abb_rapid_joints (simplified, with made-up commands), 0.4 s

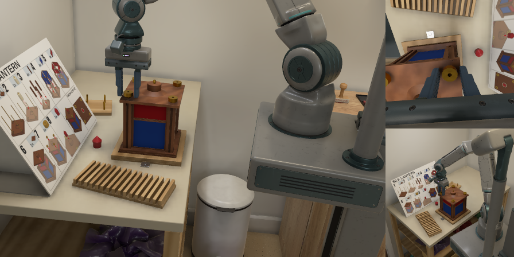R joints 31 33 46 112 -32 49 -64, 517 35 192, -1 0 -100, 99 10 -1, 34. Torso joints 550. Base. Camera 171 1045 619, 14 -89 -44, -98 -20 8
MoveAbsJ [31.5,33.0,46.0,112.2,-31.6,48.8,-64.1], v10, fine, tool0;
g_MoveTo 33.8;
Set_torso [550.0];
Set_base [0.0,0.0,0.0];

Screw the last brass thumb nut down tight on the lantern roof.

MoveAbsJ [39.9,39.3,58.9,112.5,-42.6,53.7,-110.1], v150, fine, tool0;
